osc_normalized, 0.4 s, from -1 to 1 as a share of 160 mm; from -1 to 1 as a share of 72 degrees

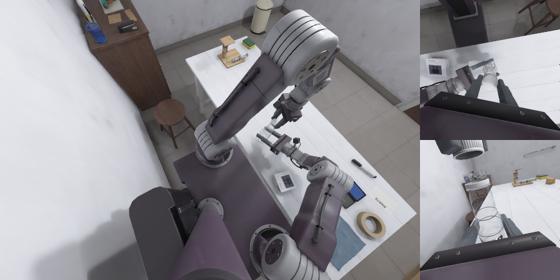R 401 202 76, -21 94 -26, 98 22 0, 59. L 406 186 223, -1 0 -100, 39 92 0, 40. Camera -31 50 826, 17 32 -93, 88 -48 0

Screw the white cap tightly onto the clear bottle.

[0.000, 0.000, 0.000, 0.000, 0.000, 0.000, 0.11, -0.001, -0.002, -0.023, 0.002, -0.009, 0.000, 0.45]
